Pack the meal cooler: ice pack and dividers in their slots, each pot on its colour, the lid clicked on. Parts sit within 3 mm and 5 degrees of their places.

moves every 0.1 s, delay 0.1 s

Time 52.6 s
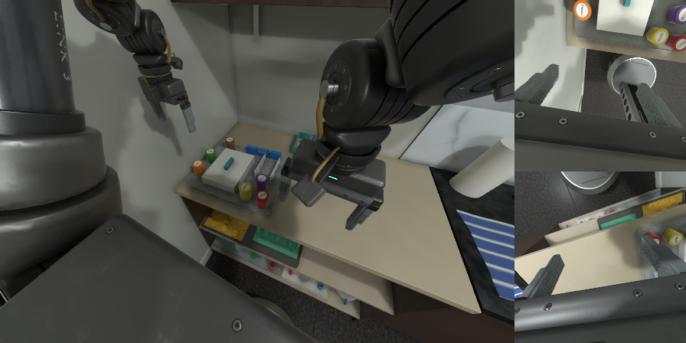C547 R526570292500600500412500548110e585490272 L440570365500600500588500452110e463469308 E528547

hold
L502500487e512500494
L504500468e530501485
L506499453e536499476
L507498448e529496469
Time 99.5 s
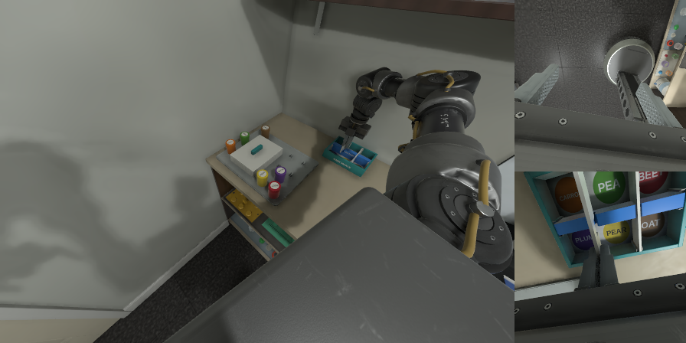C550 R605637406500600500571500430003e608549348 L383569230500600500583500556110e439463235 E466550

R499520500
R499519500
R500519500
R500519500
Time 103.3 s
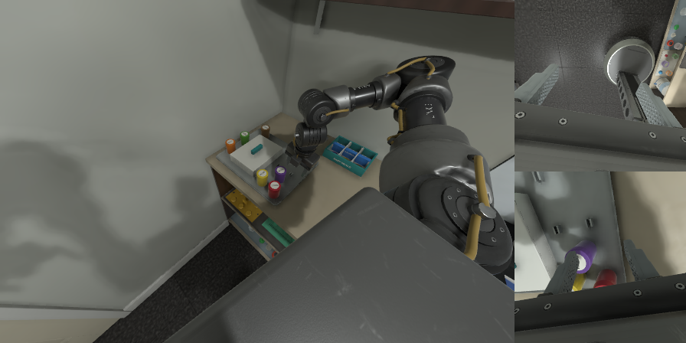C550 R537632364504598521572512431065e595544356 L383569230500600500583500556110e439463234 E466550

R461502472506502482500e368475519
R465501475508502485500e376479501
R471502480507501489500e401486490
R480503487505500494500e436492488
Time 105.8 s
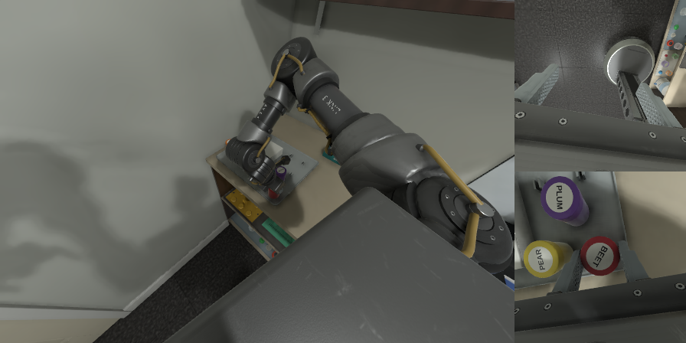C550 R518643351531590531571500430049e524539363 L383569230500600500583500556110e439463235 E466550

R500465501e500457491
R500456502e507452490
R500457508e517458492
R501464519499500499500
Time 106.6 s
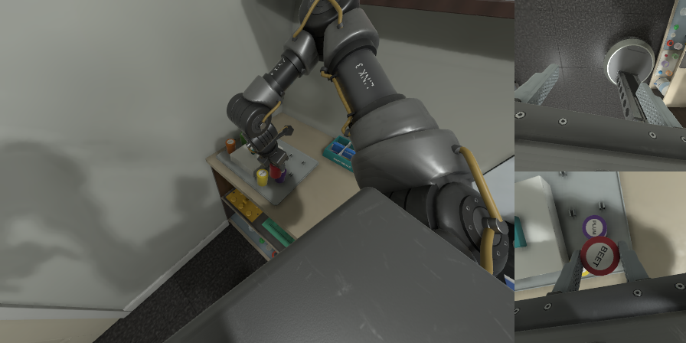C550 R519621364532590530571498430049e537516360 L383569230500600500583500556110e439463235 E466550

R507503561499500498500
R510503562499500498500
R515503560499500498500
R520503558499500497500
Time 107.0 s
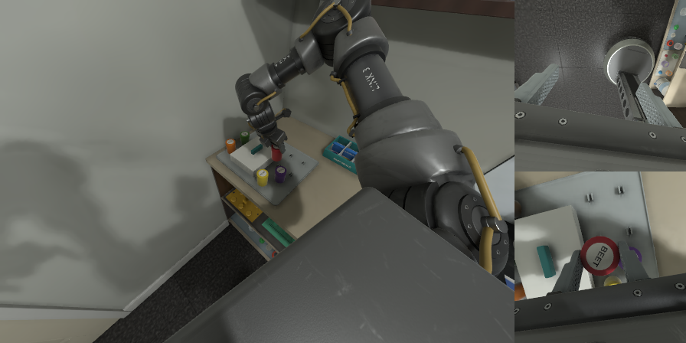C550 R522621385535590527570494429049e544520362 L383569230500600500583500556110e439463234 E466550

R526502556500500497500
R531500555500500497500e509519506
R537499553501500497500e512521506
R542500551501501497500e512525506
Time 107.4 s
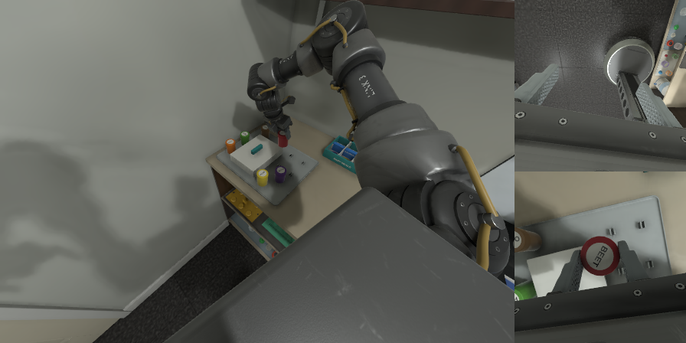C550 R532622410538589525569490429049e546527364 L383569230500600500583500556110e439463235 E466550

R547500547501500497500e511525506
R551499542500500497500e511525505
R554499536501500497500e515522503
R558499530e519523503
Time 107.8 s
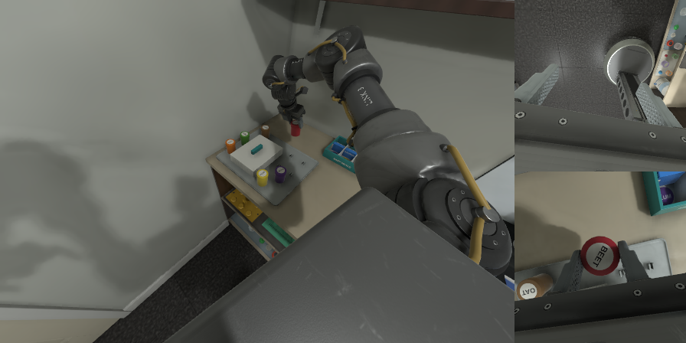C550 R551622429542588524568487428049e551536366 L383569230500600500583500556110e439463234 E466550

R561500523502500498500e526520501
R564501514e532514499
R565500506e543509495
R565499497e551502491
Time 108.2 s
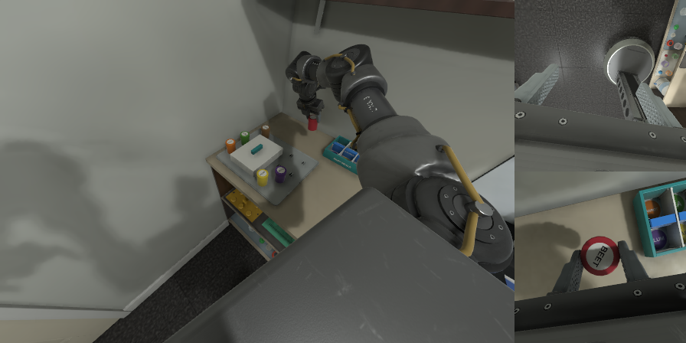C550 R575622439544586525568486428049e561544366 L383569230500600500583500556110e439463234 E466550

R563499488502499500500e561496486
R559500480502499501500e568498479
R554500471502499503500
R551499462502500504500
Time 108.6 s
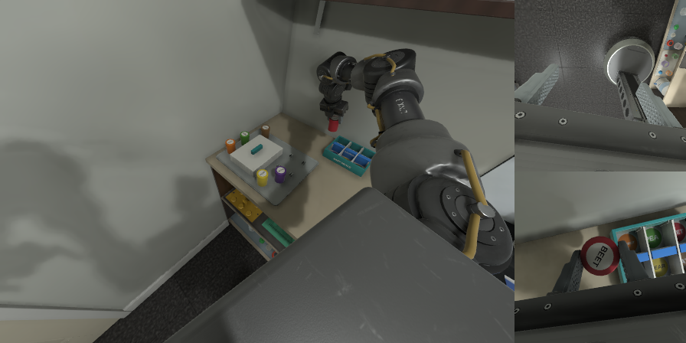C550 R600622435543586527569488428049e584544361 L383569230500600500583500556110e439463234 E466550

R546501455501499505500
R543503451501499505500
R539504451501499505500
R538506450501499505500
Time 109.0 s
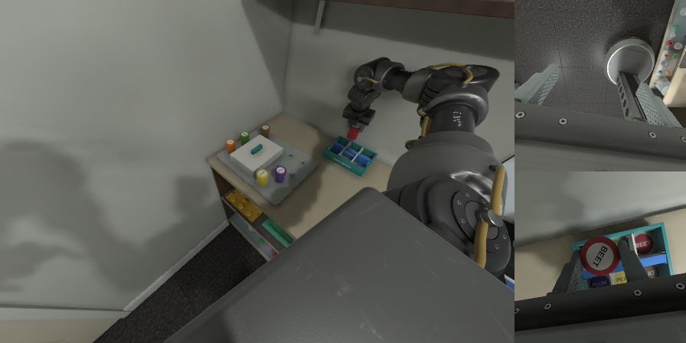C550 R619623418537588529570494429049e613546343 L383569230500600500583500556110e439463235 E466550

R534510460501499505500
R530517477
R520516492
R509509499
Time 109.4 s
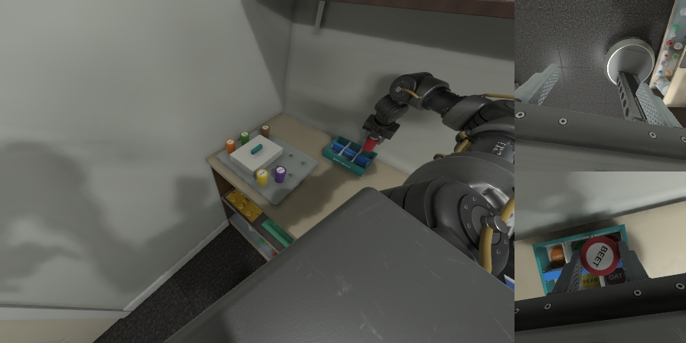C550 R632626403532590531571499430049e629555325 L383569230500600500583500556110e439463235 E466550

R501502501500500500500
hold
hold
hold
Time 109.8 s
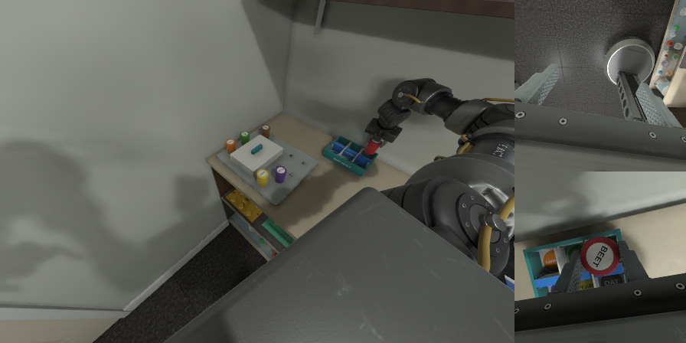C550 R636630402531590531571499430049e630556323 L383569230500600500583500556110e439463234 E466550

hold
R500513501
R500525501
R501530499
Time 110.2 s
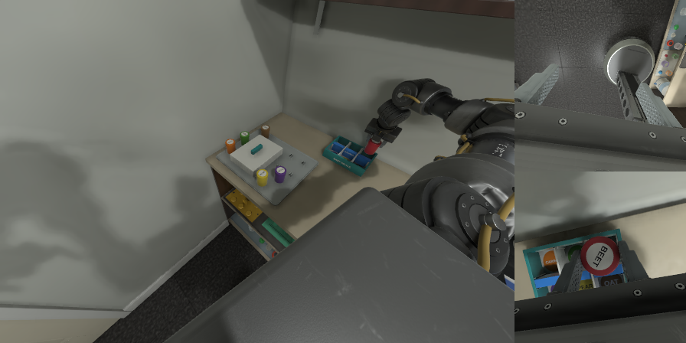C550 R635631403531590531571500430049e630556324 L383569230500600500583500556110e439463235 E466550

R500525499500500501500
R500519499
R500513499
R499506500
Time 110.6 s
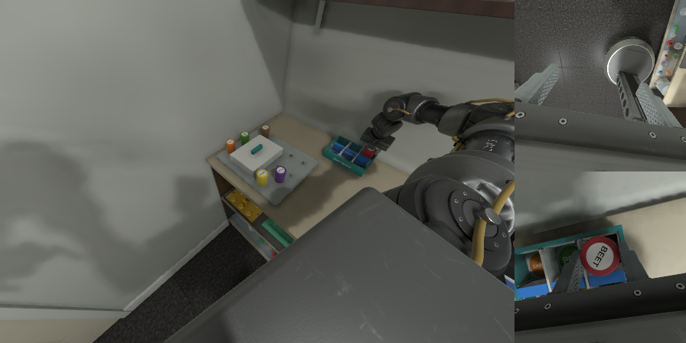C550 R636642402531590531571500430049e628555326 L383569230500600500583500556110e439463234 E466550

hold
hold
hold
R500500500500500500515
hold
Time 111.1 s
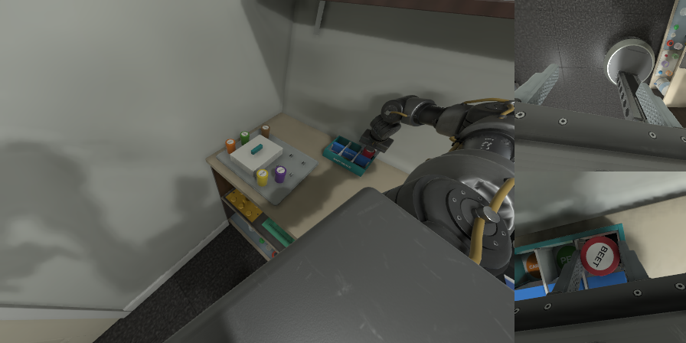C550 R636643402531590531571500430049e628555327 L383569230500600500583500556110e439463235 E466550

hold
hold
R500498500
R500488500
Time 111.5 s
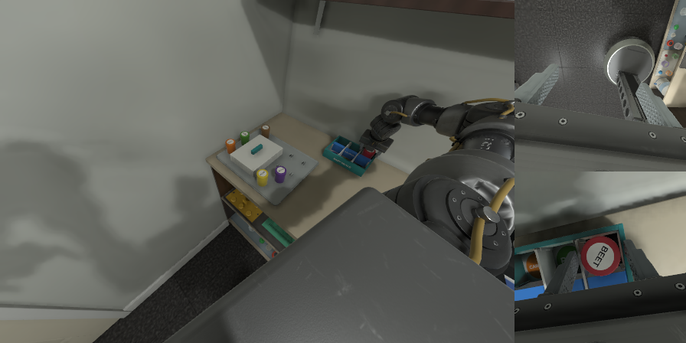C550 R636643402531590531571500430064e628555327 L383569230500600500583500556110e439463235 E466550

R499477500
R495469501
R487468504501499500500
R467478512501496499500
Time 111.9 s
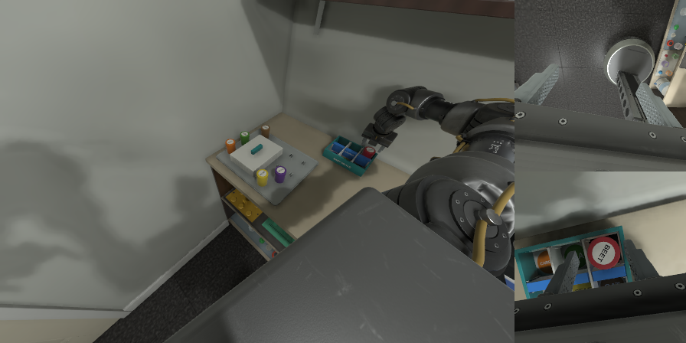C550 R634634403531590531571500430064e629555325 L383569230500600500583500556110e439463235 E466550

R448492519501493499500
R437499523501491498500
R434501524501490499500
R435500524501489499500
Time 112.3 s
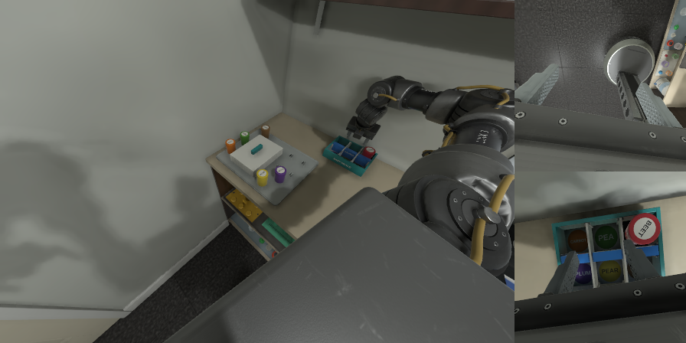C550 R614630410529589536578500437064e624552333 L383569230500600500583500556110e439463235 E466550

R435499523502488499500
R436499522502487499500
R435499523502487499500
R434499524502487499500
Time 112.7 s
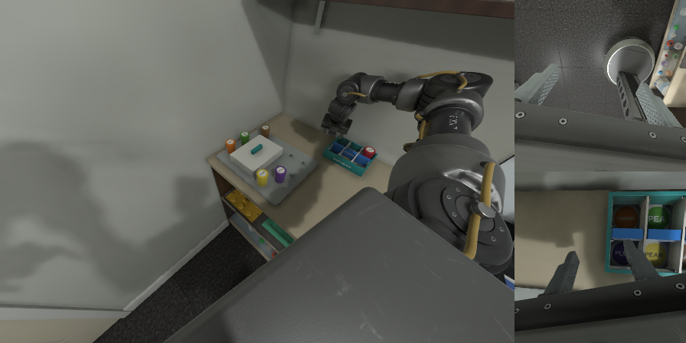C550 R588630420524587542587500451064e610549346 L383569230500600500583500556110e439463235 E466550

R434499524503487499500e459494525
R435499523503486499500e458493523
R435499523503486499500
R434499523502487500500
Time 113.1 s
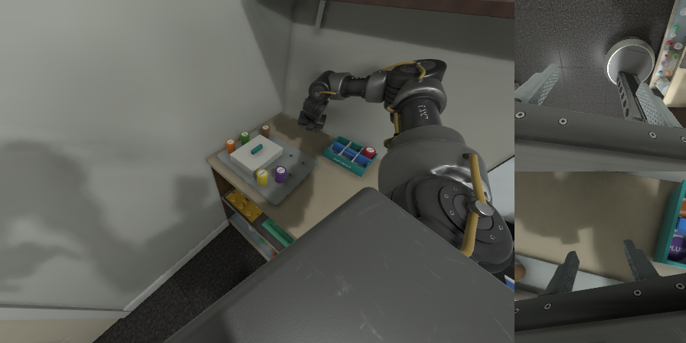C550 R562630430517585549595499468064e594546356 L383569230500600500583500556110e439463234 E466550

R434499523502488500500
R435499523502489500500
R436500522503490500500
R438502521502492500500
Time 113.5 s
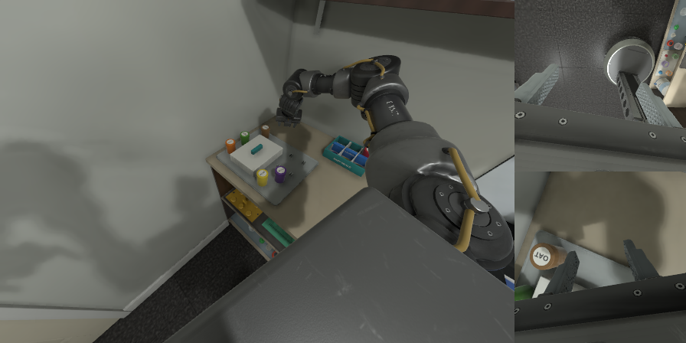C550 R535630439509584553599500484064e574547364 L383569230500600500583500556110e439463235 E466550

R442503519502494500500
R455507515501496500500
R468509510
R485506506
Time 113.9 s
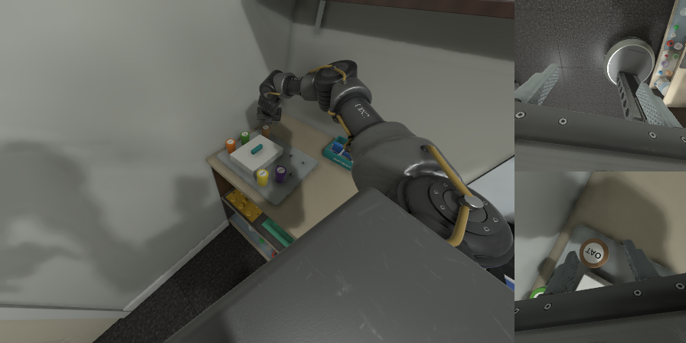C550 R515632447505583555600500492064e553551367 L383569230500600500583500556110e440463235 E466550

hold
R501500500
hold
hold
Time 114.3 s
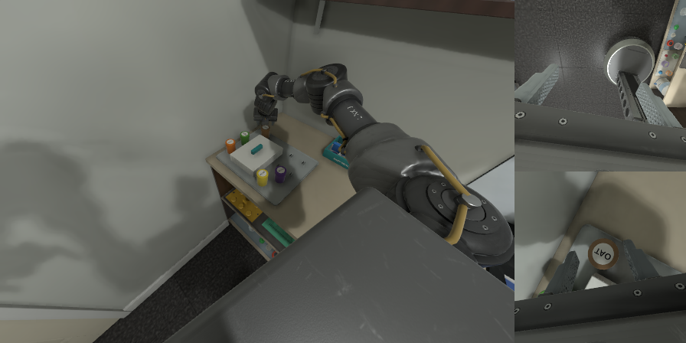C550 R512633447505583556600500492064e547553367 L383569230500600500583500556110e439463235 E466550

R501503502
R502507503
R502515502
R501521500
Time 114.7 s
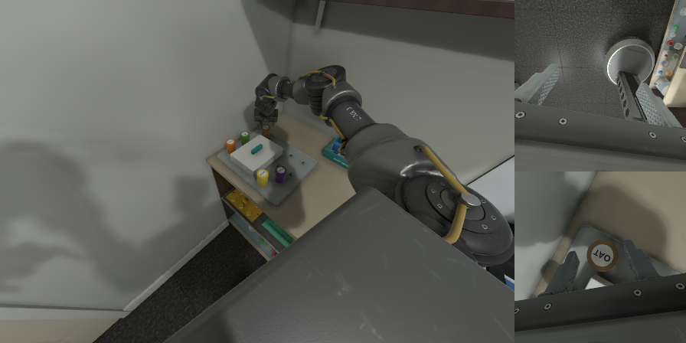C550 R512635448505583556600500492064e547554367 L383569230500600500583500556110e439463235 E466550

R500521499
R499515500
R500507500
hold
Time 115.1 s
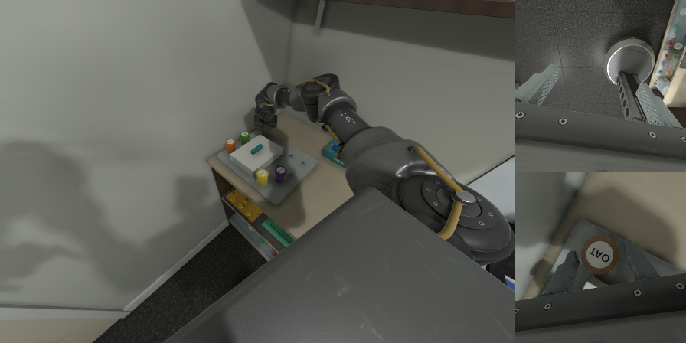C550 R512643448505583556600500492064e545559367 L383569230500600500583500556110e439463234 E466550

hold
R500500500
hold
hold
R500500499500500500481
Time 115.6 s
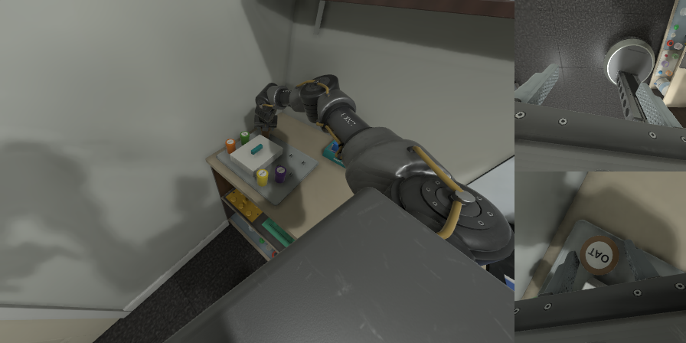C550 R512643448505583556600500492064e545559367 L383569230500600500583500556110e439463235 E466550

hold
hold
hold
hold
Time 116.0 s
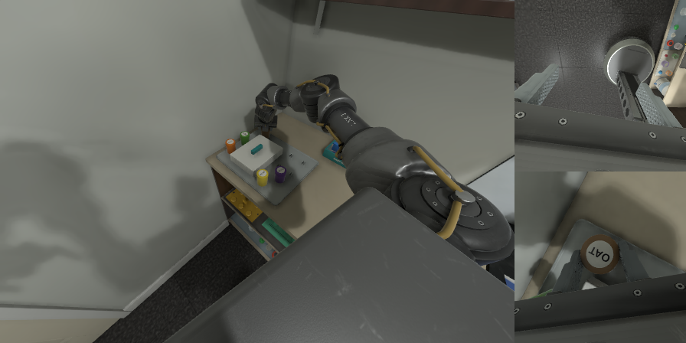C550 R512643448505583556600500492050e545559367 L383569230500600500583500556110e439463235 E466550

hold
R501493500
R502482499
R513471494e523475502
R530467483e546469500
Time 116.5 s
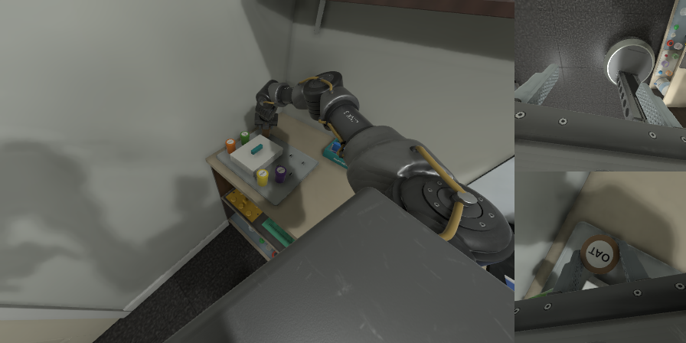C550 R513639448505583556600500492049e547557367 L383569230500600500583500556110e439463234 E466550

R547470475e565471495
R555476470500500500500
R558482470
R558485469
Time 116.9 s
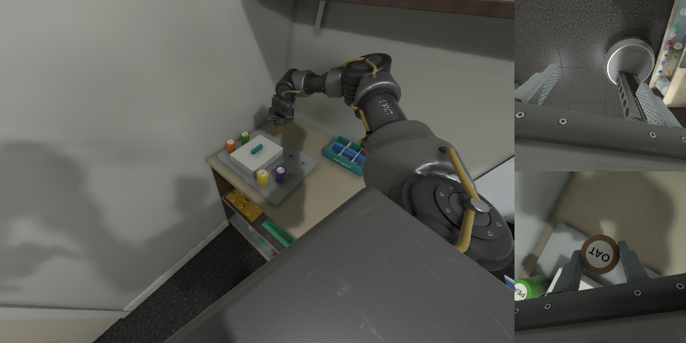C550 R531628438505583556600500492049e569546365 L383569230500600500583500556110e439463235 E466550

R558488469
R558489468
R559491468
R561494468
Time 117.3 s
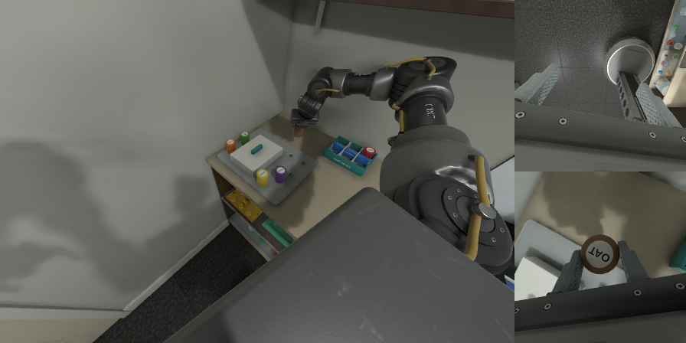C550 R554623425505583556600500492049e596545355 L383569230500600500583500556110e439463235 E466550

R561497468
R560499468
R560499468
R559499469
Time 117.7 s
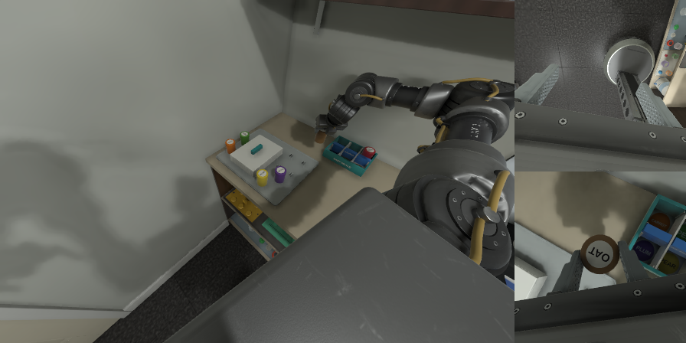C550 R579622412505583556600500492049e619550338 L383569230500600500583500556110e439463234 E466550

R559500468e538525443
R560500468e533529441
R557500469e526528443
R556500470e520522446
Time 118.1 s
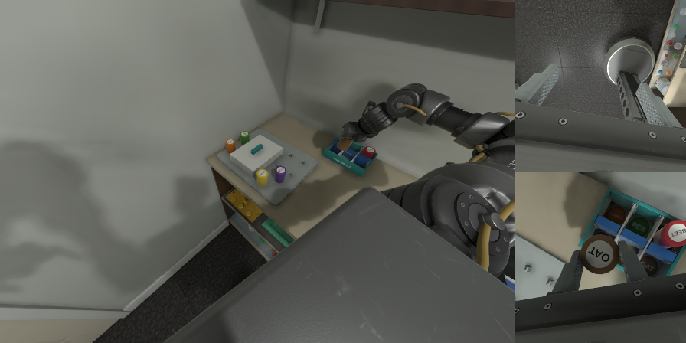C550 R602621399505583556600500492049e635559315 L383568230500600500583500556110e439463235 E466550

R547501475e514517455
R536504480
R522504488
R509502495
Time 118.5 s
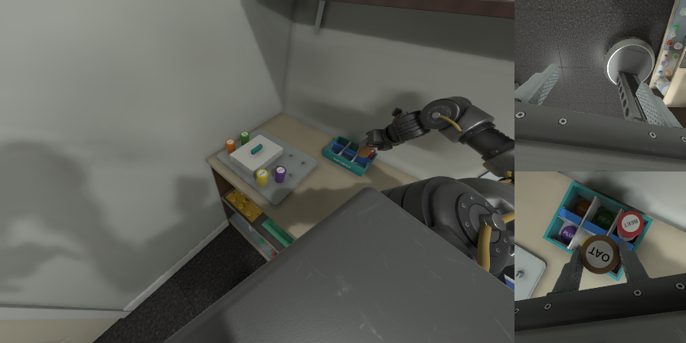C550 R619622391504583556600500492049e641567297 L383569230500600500583500556110e439463235 E466550

R502500499
hold
hold
hold
hold
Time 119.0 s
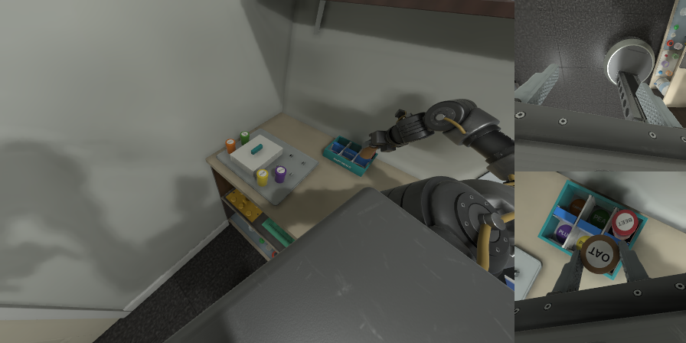C550 R621623389505583556600500492049e641567294 L383569230500600500583500556110e439463235 E466550

R500512499
R500525499
R500532499e499511496
R500531500e498512498
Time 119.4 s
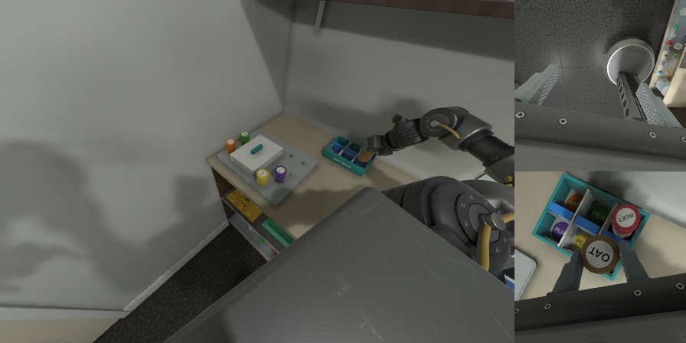C550 R621629389505583556600500492049e641568294 L383569230500600500583500556110e439463235 E466550

R500529499e498511498
R500525499
R500517499
R500512499
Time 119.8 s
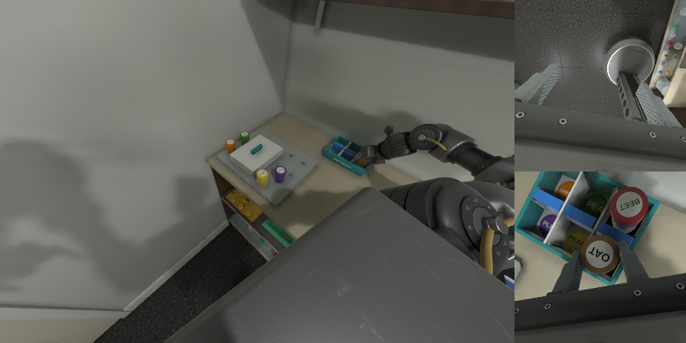C550 R621641389505583556600500492049e641572293 L383569230500600500583500556110e439463235 E466550

R500506499
hold
hold
R499500500500500500515
hold
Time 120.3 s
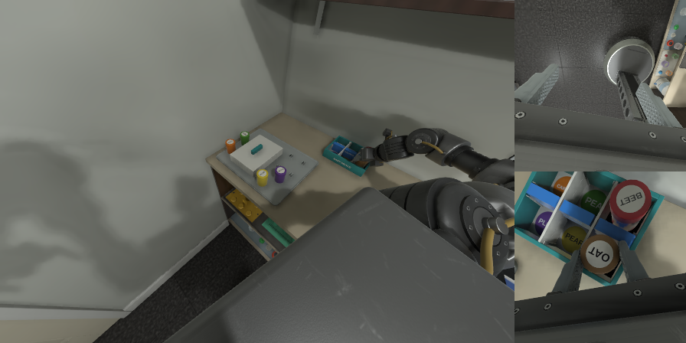C550 R621643389505583556600500492049e640573293 L383569230500600500583500556110e439463235 E466550

hold
hold
R500493499
R500482499
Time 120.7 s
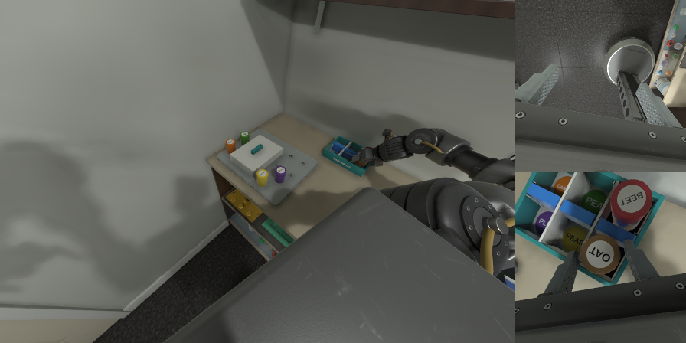C550 R621643389505583556600500492064e641573293 L383569230500600500583500556110e439463235 E466550

R498472501e501493502
R493467503500499500500e500492506
R478473508500498500500e498492515
R457486514500496500500
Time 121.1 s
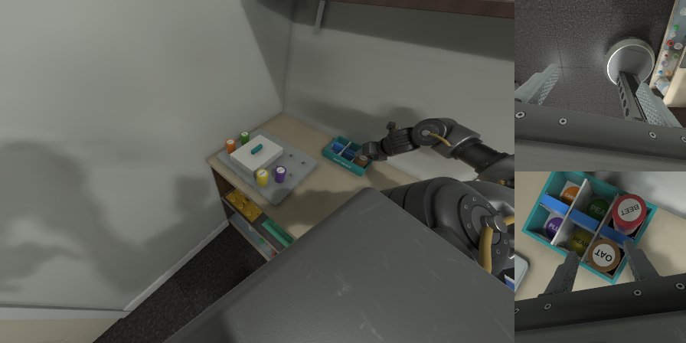C550 R620633389505583556600500492064e641570294 L383569230500600500583500556110e439463235 E466550

R441496520500493500500
R434500522500491500500
R433500521500490500500
R435499520500490500500
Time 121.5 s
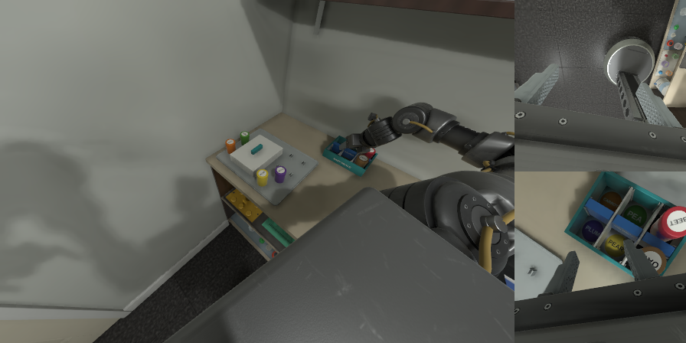C550 R603630395501583556600500499064e637564309 L383569230500600500583500556110e439463235 E466550

R435499520500489500500
R434500520500489500500
R434500520500488500500
R434500521500488500500
